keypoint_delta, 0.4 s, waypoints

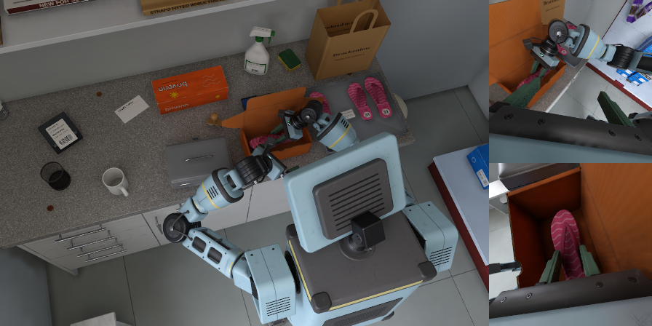R 191 1572 795, -57 82 -11, -20 -1 98, 35. L 186 1344 604, 58 64 51, 69 -5 -73, 110. Base. Camera 1638, 4 92 40, 100 -4 0

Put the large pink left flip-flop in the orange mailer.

R500526500499500505501500496 B500500500
